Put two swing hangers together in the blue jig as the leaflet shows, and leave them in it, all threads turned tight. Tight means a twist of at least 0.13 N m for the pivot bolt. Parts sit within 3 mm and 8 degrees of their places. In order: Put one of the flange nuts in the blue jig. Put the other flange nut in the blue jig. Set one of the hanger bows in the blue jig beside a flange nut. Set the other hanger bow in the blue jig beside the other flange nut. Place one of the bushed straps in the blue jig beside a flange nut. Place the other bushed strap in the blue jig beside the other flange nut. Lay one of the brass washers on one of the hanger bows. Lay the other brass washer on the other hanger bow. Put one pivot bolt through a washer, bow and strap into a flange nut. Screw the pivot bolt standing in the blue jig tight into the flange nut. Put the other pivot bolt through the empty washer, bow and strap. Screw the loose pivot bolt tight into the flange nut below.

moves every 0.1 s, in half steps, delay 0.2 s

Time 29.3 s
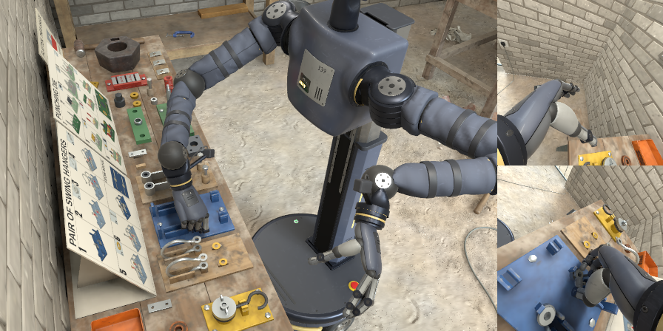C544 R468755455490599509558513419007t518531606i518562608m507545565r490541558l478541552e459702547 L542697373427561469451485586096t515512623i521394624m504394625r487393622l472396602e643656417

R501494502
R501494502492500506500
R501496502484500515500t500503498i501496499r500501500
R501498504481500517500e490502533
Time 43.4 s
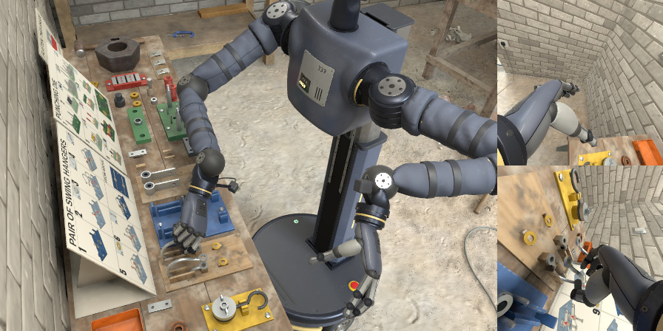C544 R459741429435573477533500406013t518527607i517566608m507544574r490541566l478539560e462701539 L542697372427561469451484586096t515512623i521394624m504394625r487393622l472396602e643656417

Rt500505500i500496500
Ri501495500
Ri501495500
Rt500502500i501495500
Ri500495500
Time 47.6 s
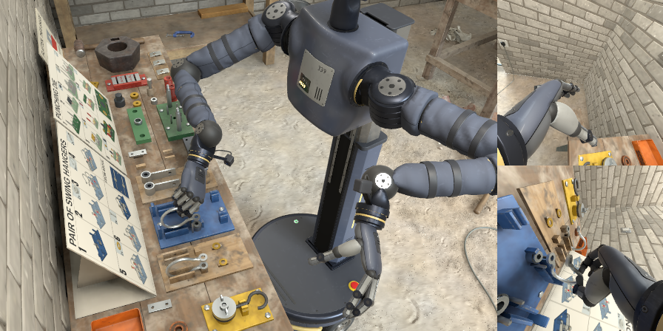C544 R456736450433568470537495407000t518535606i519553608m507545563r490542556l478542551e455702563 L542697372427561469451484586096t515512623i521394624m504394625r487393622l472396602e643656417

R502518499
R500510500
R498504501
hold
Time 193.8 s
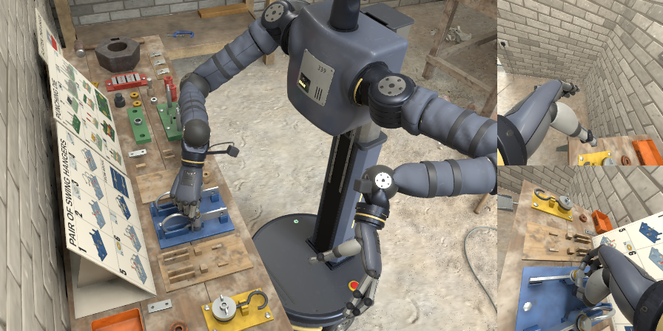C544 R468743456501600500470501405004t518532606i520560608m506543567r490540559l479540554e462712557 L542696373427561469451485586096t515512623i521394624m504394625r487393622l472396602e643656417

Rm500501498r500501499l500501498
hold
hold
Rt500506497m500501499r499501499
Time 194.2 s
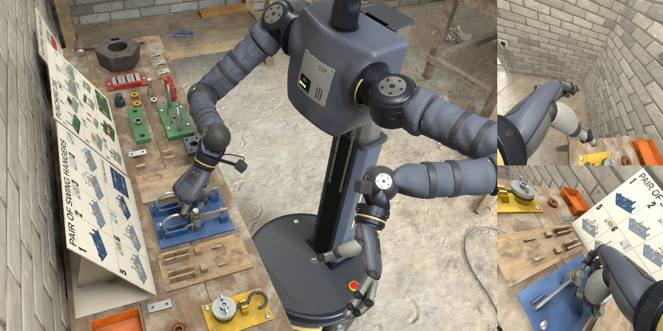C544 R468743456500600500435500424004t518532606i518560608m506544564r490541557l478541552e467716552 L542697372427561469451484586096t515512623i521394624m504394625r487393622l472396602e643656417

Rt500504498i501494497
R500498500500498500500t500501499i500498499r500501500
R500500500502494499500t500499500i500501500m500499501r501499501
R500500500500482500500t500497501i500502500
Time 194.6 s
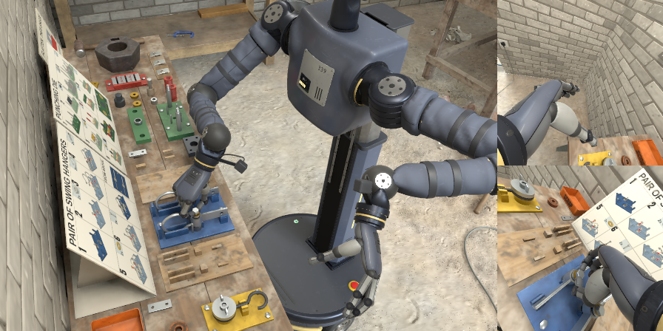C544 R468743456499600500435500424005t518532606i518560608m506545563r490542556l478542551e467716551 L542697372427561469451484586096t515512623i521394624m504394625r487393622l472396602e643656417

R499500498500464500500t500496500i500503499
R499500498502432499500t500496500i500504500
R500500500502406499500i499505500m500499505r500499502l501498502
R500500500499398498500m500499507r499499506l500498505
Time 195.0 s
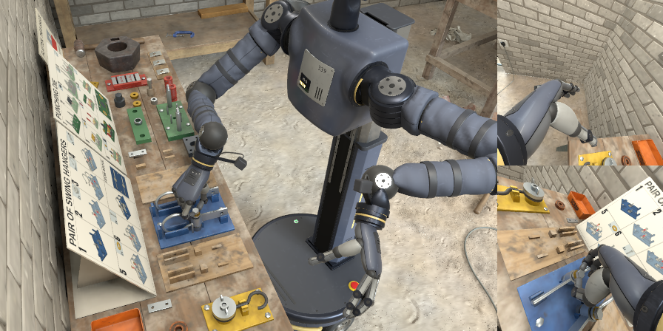C544 R468743456499600500447500415009t518530607i518562608m506544563r491541557l478542551e466715553 L542697372427561469451484586096t515512623i521394624m504394625r487393622l472396602e643656417

R499500498498398497500t499499500m500499507l500499504
R500500497499398498500m500500505l500499503
R503498498499398498500m500501504r500500502l500500502
R503498498500396497500r500500502
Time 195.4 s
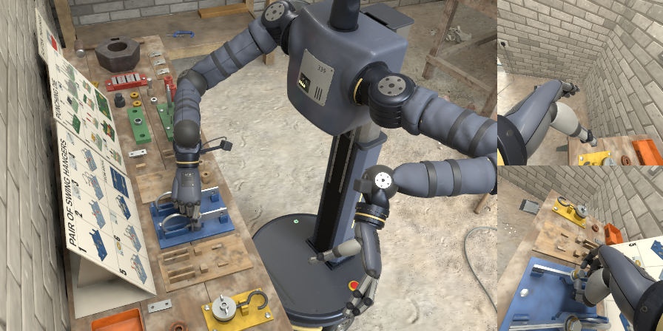C544 R468743456499600501515501401013t518527607i517567608m506543570r490540562l478540555e459707557 L542696373427561469451485586096t515512623i521394624m504394625r487393622l472396602e643656417

R502500499500394497500r500500502l501500502e506456420
R503500500499390498500r500500502l501500502
R502498499500390500500
R504498499500418500500l500500502
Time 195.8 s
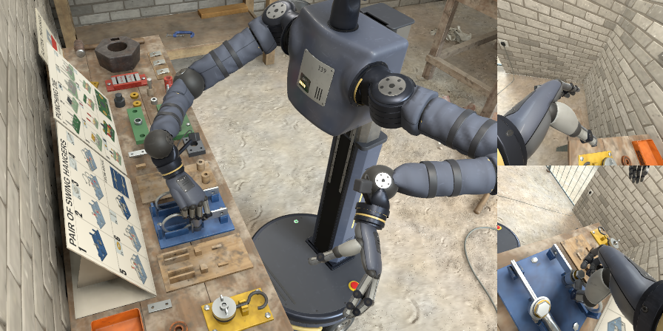C544 R468743455500600501579501439014t517526607i517567608m506544574r490540564l478539557e458699544 L542697372427561469451485586096t515512623i521394624m504394625r487393622l472396602e643656417

R503498500500460500500
hold
hold
hold
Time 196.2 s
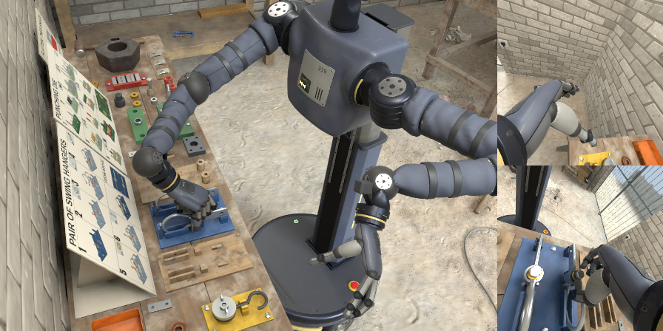C544 R469743455500600500600500492014t517526607i517567608m506544574r490540566l479539559e464692528 L542697372427561469451484586096t515512623i521394624m504394625r487393622l472396602e643656417

hold
Rt501505500i501495500
hold
Ri500495500
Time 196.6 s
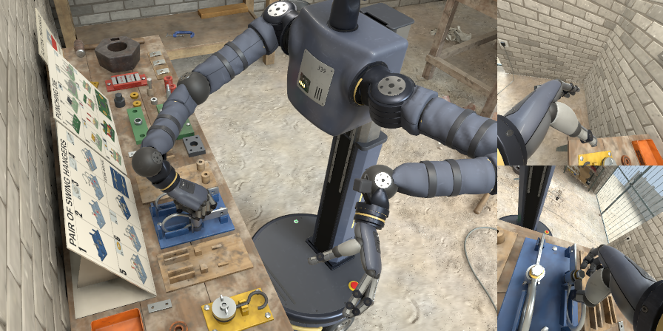C544 R469743455500600500600500493014t517526607i517567608m506544574r490540566l479539560e464692528 L542697373427561469451485586096t515512623i521394624m504394625r487393622l472396602e643656417

Rt500502500i501495500
Ri501495500
R502500499500502500500t499497500i500497500
Rt500501498i500498498l500500499
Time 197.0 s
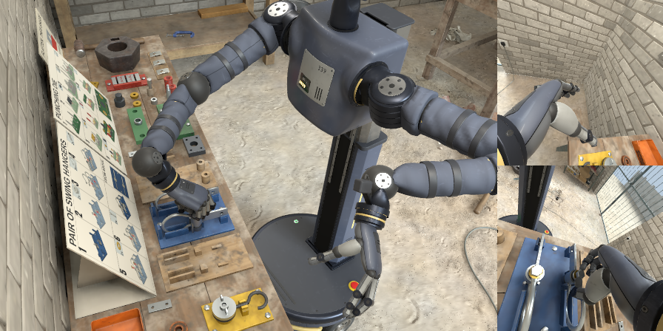C544 R469743455500600500600500493007t518531607i518562608m506544574r490540566l479539560e464692528 L542697373427561469451485586096t515512623i521394624m504394625r487393622l472396602e643656417

R498500501500504500500t500505497i500496497m500500497r500500497l500500497
R498500501500514500500t501508496i501494496l501500497
R498500501500530500500t501506497m500500497r500500497
R498500501501562502500t501507498i501492497m500500497r500500497l501501498e472522562
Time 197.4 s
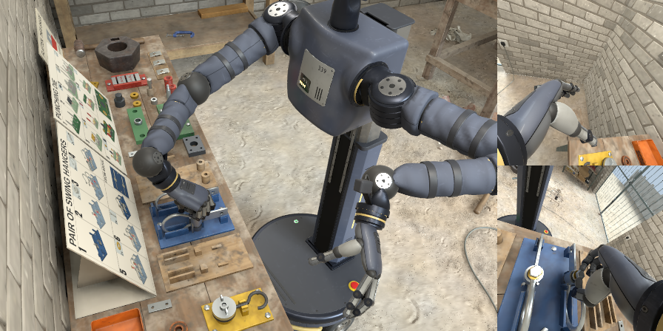C544 R469743455500600500600500491006t517531606i518559608m506544573r490540565l478539559e464693528 L542697372427561469451484586096t515512623i521394624m504394625r487393622l472396602e643656417

R498500501501592502500m500500497l501501498
R497500502500604500500m500500497r500500497l500500498
R497500502497606500500t501507497m500500497r500500497l500500498
R498500501497602500500e498542572
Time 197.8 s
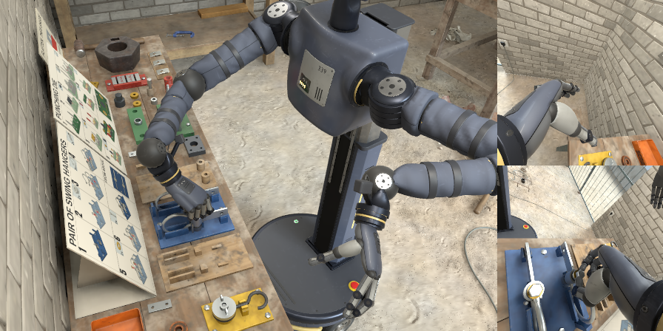C544 R469743455499600501587502450004t518532606i518559608m506544569r490540561l479540555e459697540 L542697372427561469451484586096t515512623i521394624m504394625r487393622l472396602e643656417

R500502503497598500500m500500497r500501497l500501498e513550553
R500502503498600501500
R500500503500602500500
R501500502500604500500m500501498r500501499l500501499
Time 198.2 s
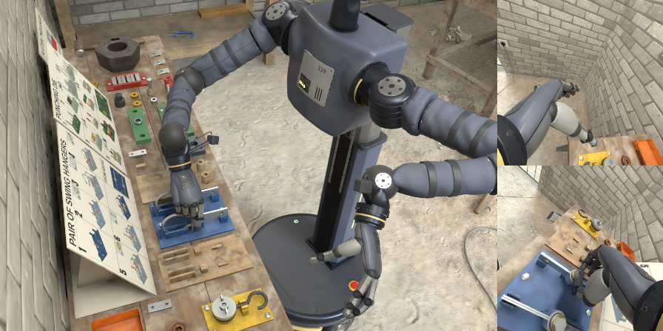C544 R468743455500600501530501404004t518533606i518559608m506544566r490540558l479540553e458706556 L542697372427561469451484586096t515512623i521394624m504394625r487393622l472396602e643656417

R500502500501608502500
R500500500500594503500
R501500502500554503500r499501499l500500499
hold
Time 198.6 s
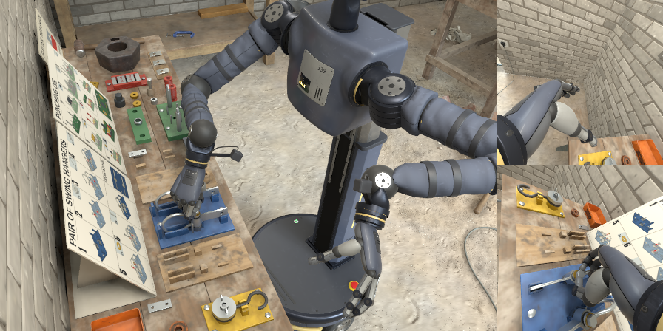C544 R468743456501600500455501411005t518533606i518559608m506545563r490542557l478542551e463713555 L542696373427561469451485586096t515512623i521394624m504394625r487393622l472396602e643656417

R498500501
hold
hold
R500500500500498500500t500505497i501493496r500501500
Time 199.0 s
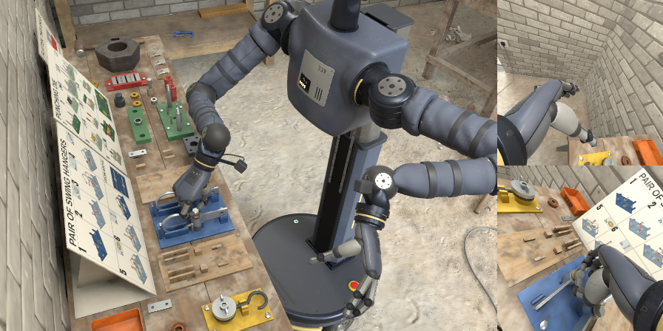C544 R468743456500600500435500424005t518533606i518559608m506545563r490542556l478542551e467715551 L542697372427561469451484586096t515512623i521394624m504394625r487393622l472396602e643656417

R500500500500494500500t500502499i500497499
R500500500500482500500t500499500i500501500r500499500
R500500500500464500500t500498500i500502500r500499500
R500502500502434499500t500497500i500503499
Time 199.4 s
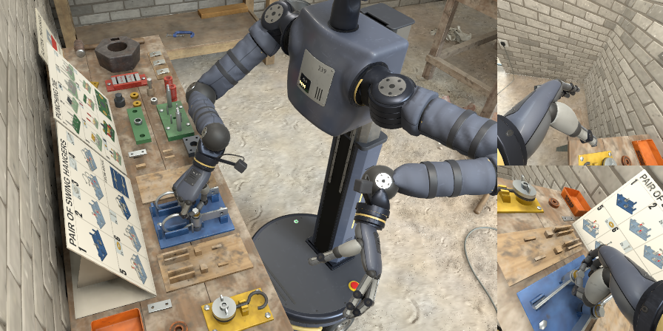C544 R468743456500600500437500423005t518533606i518560608m506545563r490543556l478542551e466715552 L542697372427561469451484586096t515512623i521394624m504394625r487393622l472396602e643656417

R499502498502408499500t500495502i500503500
R499500498500398500500t499495501i499506500m500499504r500499504l501498502
R499498498499398498500t499498500i499504500m500499506l501498505
R502498499499400498500m500500506r500499507
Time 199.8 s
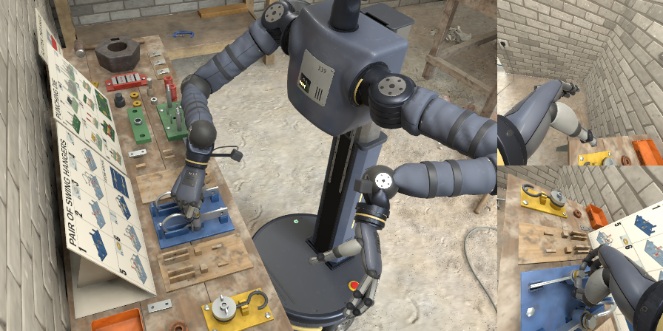C544 R468743456500600501477501403010t518529607i518563608m506545563r490542556l478542551e461711557 L542697372427561469451484586096t515512623i521394624m504394625r487393622l472396602e643656417

R502498496499400498500t500501499m500500506
R503498498500396497500t500500499m500500505r500500504l500500502
R502498499500392497500m500499504r500500502e508458418
R502498499500392497500r500500502l500500502
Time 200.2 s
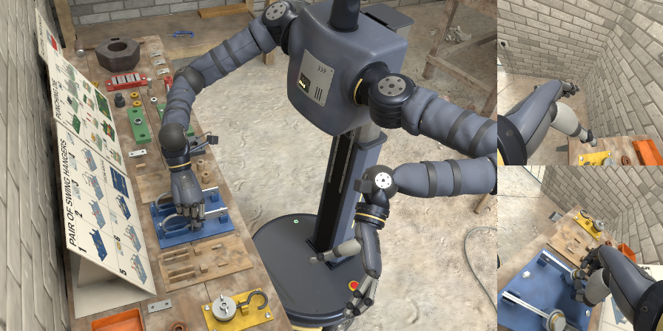C544 R468743455499600501549501413014t517527607i517567608m506544570r490540563l479540555e457703553 L542696373427561469451485586096t515512623i521394624m504394625r487393622l472396602e643656417

R503498500500392500500r500500502
R506498501500418500500l500500502
R503500500500460500500
Rl501500501
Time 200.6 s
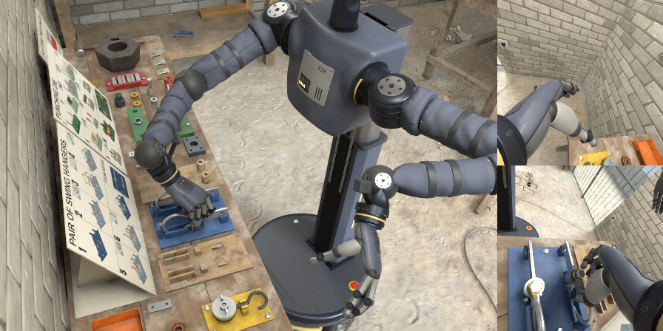C544 R468743455500600500596500473014t517527606i517567608m506543574r490540565l478539558e461694534 L542697372427561469451485586096t515512623i521394624m504394625r487393622l472396602e643656417

Rl501500501
hold
hold
Rt500505500i501495500
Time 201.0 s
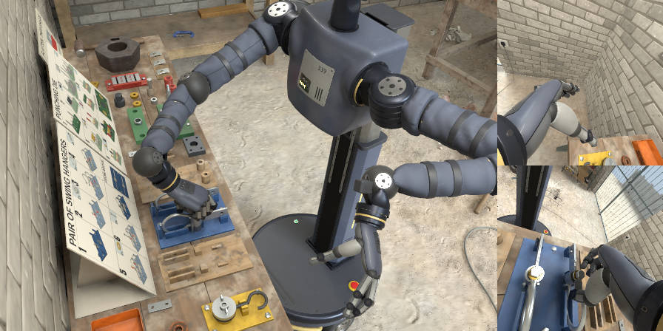C544 R469743455500600500600500491014t517527606i517567608m506543574r490541566l479539559e463692529 L542697373427561469451485586096t515512623i521394624m504394625r487393622l472396602e643656417

R500500500500502500500
Ri501494500
R498500501500506500500i500494500
R500498500500516500500i500495500
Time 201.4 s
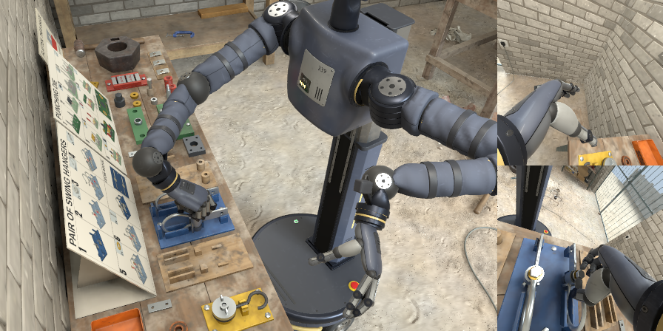C544 R469743455500600500600500490008t517530606i518564608m506543574r490541566l479539559e463692529 L542697372427561469451484586096t515512623i521394624m504394625r487393622l472396602e643656417

R500500500500532500500t500498499i500498498
R498500501500564500500t501502498i501497497m500500499r500500498l500500499e470520566
R497502502500592500500t501506497i501494496m500500497r500500497l500500497
R497500502500604500500t501507497
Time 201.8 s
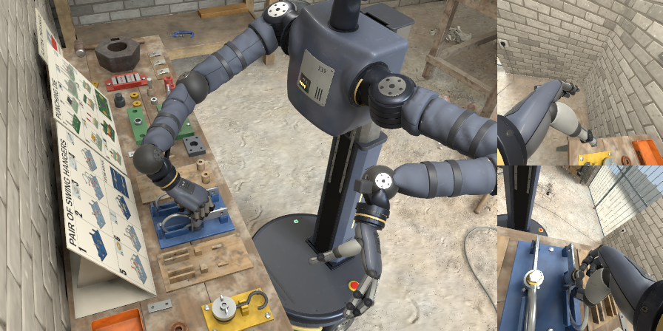C544 R469743455500600500598500478006t517530607i518560609m506543574r490541566l479539559e462694532 L542697372427561469451484586096t515512623i521394624m504394625r487393622l472396602e643656417

R497498502498604501500t501507497i501492497m500500497r500500497l501501497
R501500502498600501500m500500497r500500497e500542568
R501500502498600501500m500500497l501501498e515552549
R498500501498600501500m500500497r500500497l500500498
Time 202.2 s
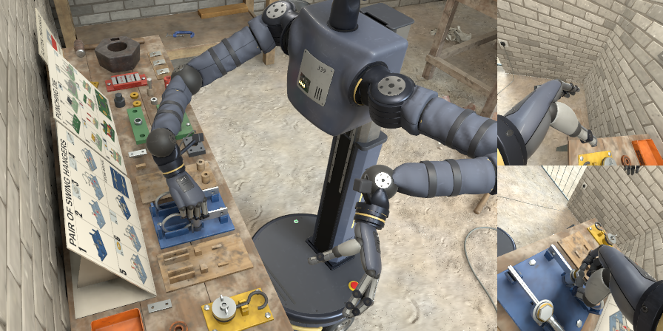C544 R468743455500600501559501419004t518532606i518560607m506543571r490540563l479540556e456699551 L542696373427561469451485586096t515512623i521394624m504394625r487393622l472396602e643656417

R498500501498600501500
R501500502498604501500m500500497r500501497l500500498
R501500502498608501500
R501498502498590501500
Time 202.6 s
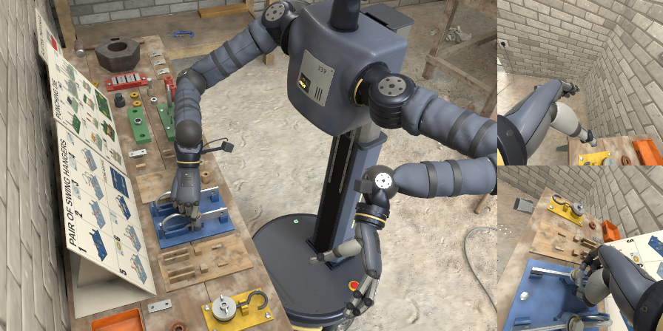C544 R468743456500600501490501400004t518533606i518560608m507543567r490540560l479540554e459708558 L542696372427561469451485586096t515512623i521394624m504394625r487393622l472396602e643656417

R501498502501548502500m500501498r500501498l500501498
hold
R498500501501502502500
Rm500501499r499501499
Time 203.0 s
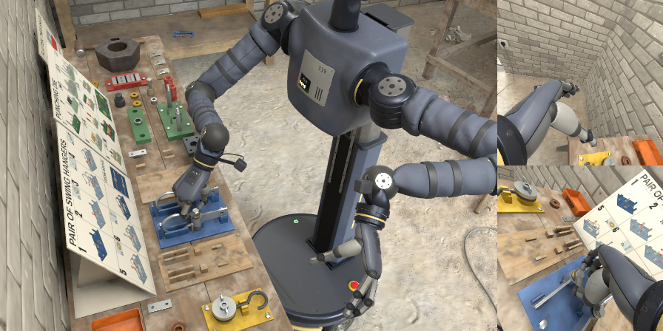C544 R468743456500600500435500424004t518533606i518560608m507544564r490542557l478541551e466715552 L542697372427561469451484586096t515512623i521394624m504394625r487393622l472396602e643656417

hold
hold
R500500500500498500500t500503499i501495498
R500500500500494500500t500501500i500499500
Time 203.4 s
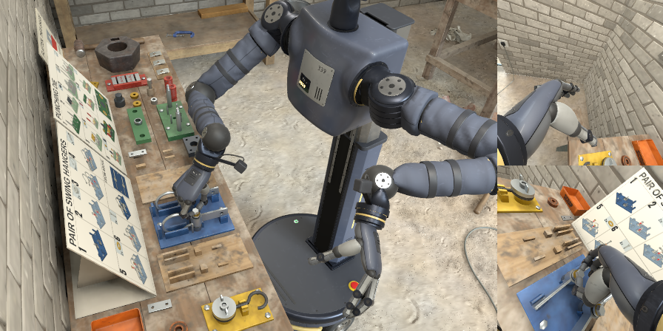C544 R468743456500600500435500424005t518533606i518560608m507545563r490543556l478542551e466715552 L542697372427561469451485586096t515512623i521394624m504394625r487393622l472396602e643656417

R500500500500482500500t500499500i500501500
R500500500502464499500t500497501i500502500
R500500500502434499500t500496500i500503499
R499500498500406500500t499494500i499506499m500499503r500499502l500499501
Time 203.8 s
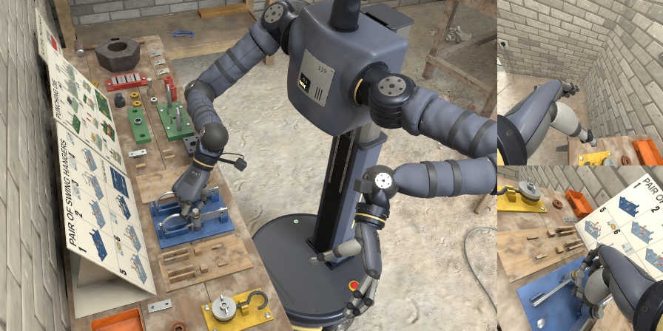C544 R468743456500600500443500418006t518532606i518561609m507545563r490543556l478542551e465714553 L542697372427561469451484586096t515512623i521394624m504394625r487393622l472396602e643656417

R499500498500396500500t499497499m500499506r501499504l500499504
R500498497499398498500l501498504
R500498497499400498500m500500506r500499506l500500504e480458477
R502498496499402498500m500500505l500500502
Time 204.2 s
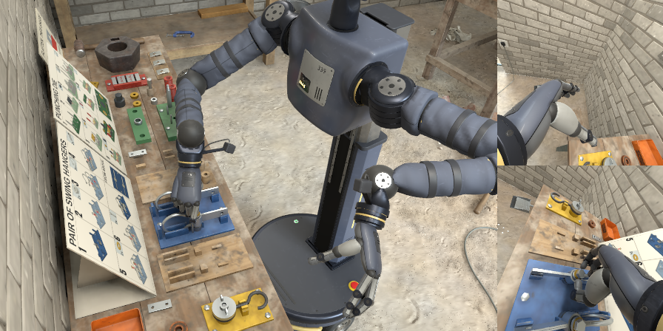C544 R468743456499600501506502400014t517527606i517567608m507544567r490541559l478540553e459708557 L542696373427561469451485586096t515512623i521394624m504394625r487393622l472396602e643656417

R502498499500400497500i500499500m500500505r499500503l500500502
R504500499500394497500r500500502e512466420
R503498498500390497500r500500502l500500502
R502498499500390500500
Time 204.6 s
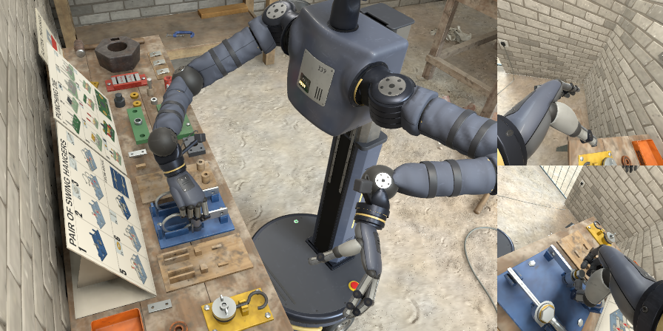C544 R468743455499600501571501430014t517527606i517567608m507544573r490541564l478540557e457701549 L542697372427561469451485586096t515512623i521394624m504394625r487393622l472396602e643656417

R503498500500414500500r500500502
R503498500502456499500l501500501
hold
hold
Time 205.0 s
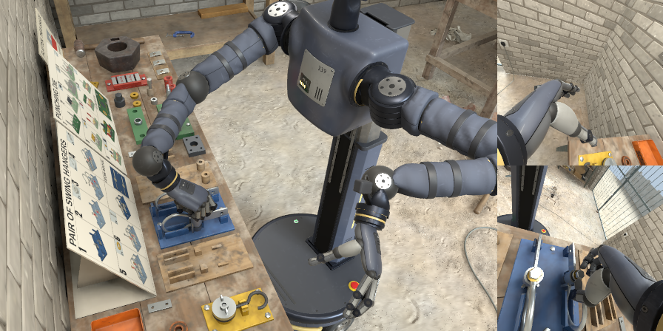C544 R469743455500600500600500492014t517527606i517567608m507544574r490541566l478540558e464692528 L542697372427561469451484586096t515512623i521394624m504394625r487393622l472396602e643656417

Rl500499501
hold
Rt500504500i500496500
Ri501495500
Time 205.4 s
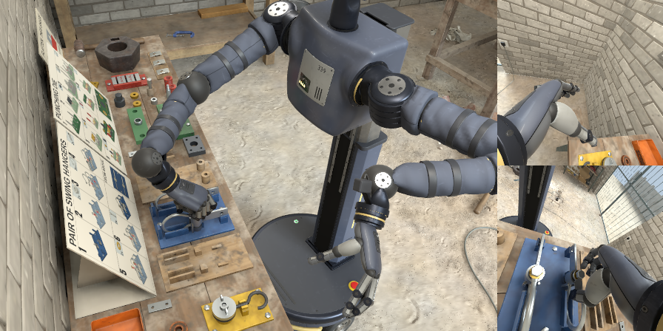C544 R469743455500600501600500493014t517527606i517567608m507544574r490541567l478539559e464692528 L542696373427561469451485586096t515512623i521394624m504394625r487393622l472396602e643656417

R500502500498502501500t501504500i501495500
Ri501495500
R500500503500506500500t500499500i500495500
R498498501500516500500t500498500i500499500
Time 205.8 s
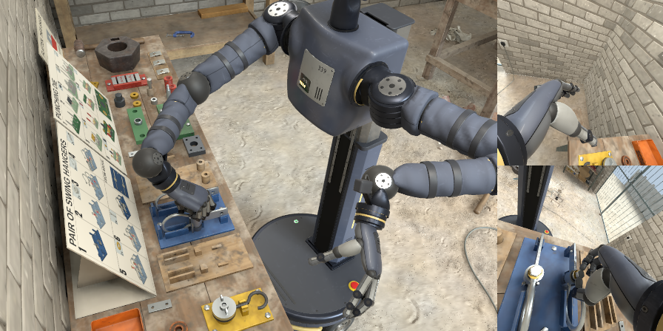C544 R469743455500600500600500492007t518531606i518562608m507544574r490541567l478539560e464692528 L542697372427561469451484586096t515512623i521394624m504394625r487393622l472396602e643656417

R498500501500532500500t500502499i500498498r500500499l501500499
R498500501500564500500t501505498i501496497m500500497r500500497l501500497e470522566
R496500501498594501500t500507497i501493496
R497500502498604501500m500500497r500500497l501500497
